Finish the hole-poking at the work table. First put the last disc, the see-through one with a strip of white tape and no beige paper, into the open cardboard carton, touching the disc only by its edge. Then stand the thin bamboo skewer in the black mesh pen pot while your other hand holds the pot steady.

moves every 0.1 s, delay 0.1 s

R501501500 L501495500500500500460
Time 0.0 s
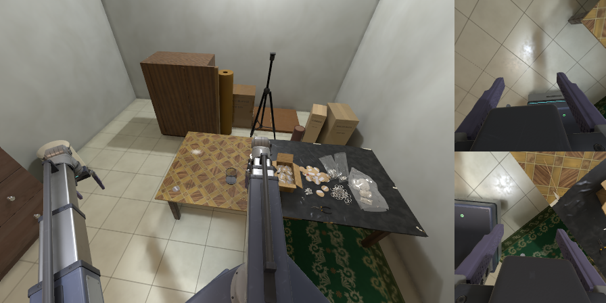C543 R531674382500600500581500559080e530612357 L341676369500600500581500559080e357612349

R493501504 L503495503502501501460
R479501509500499500500 L505495509505502501460
R463501517500498500500 L508494515510504502460
R450501522500497500500 L510493521513506503460
R443500526 L512491523515506504464
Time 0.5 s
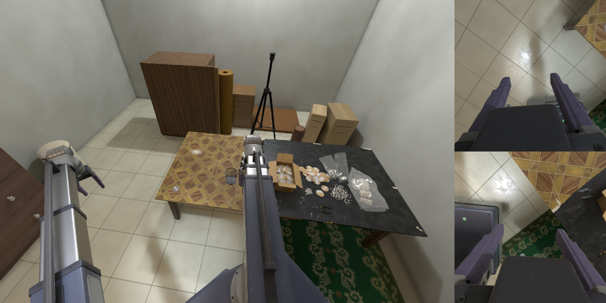C543 R521674387501600500580499560080e524612360 L343675373499600508583496556056e359612348

R439500527500498501500 L513489525515507504500
R439500527500497501500 L512488525515507504500
R439500527500497501500 L512486525515506505500
R440500527500497501500 L512484524516506505500
R440499527500497501500 L513482524516506505500
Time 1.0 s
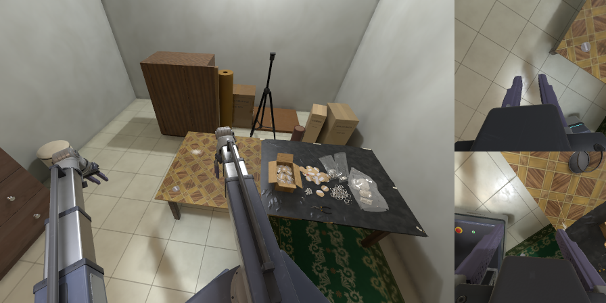C543 R489675401501600500577500564080e496612376 L349671386494593535589489544025e368612343

R440499527 L512481524515506505500
R440499527501497501500 L512480525515506506500
R441499526501497501500 L512478525515506506500
R440499526500497501500 L513476525515506507500
R440498527500498501500 L512475524515505507500
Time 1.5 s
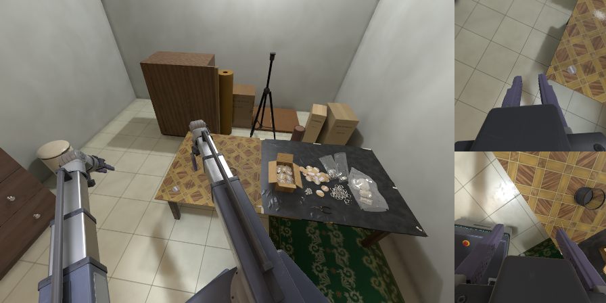C543 R460675414501600500574500568080e471612390 L354664398491581558594488532025e375612340

R440498527500497501500 L512473524515505507500
R440498527 L512472525515505507500
R439498527500497500500 L513470525515505508500
R439498527500497500500 L513469525515504508500
R440498527500497501500 L512468524515504508500
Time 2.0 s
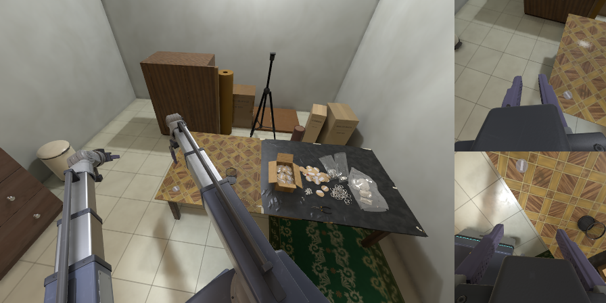C543 R431675427501600500571500571080e445612405 L360653410487563576597493522025e382612340

R444497525500498501500 L511469523514504507500
R451497522500498501500 L511471520512503507500
R462497517 L509476516510502506500
R474497512501498501500 L506481511507501504500
R484496507 L504487507504501502500
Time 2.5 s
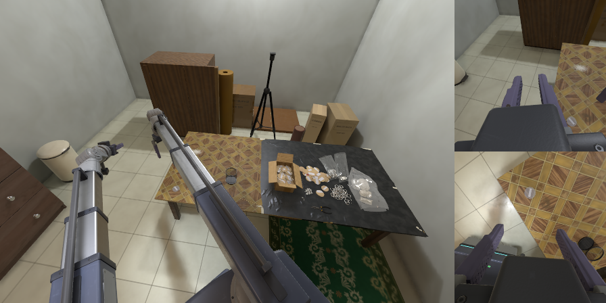C543 R410675437500600500569500573080e427612415 L363643418485548587599499517025e386612341

hold
R500496501500500500500
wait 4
R501497500
R501500500e494504502 L501499500e495504502
R501505500e494508502 L501504500e495508502
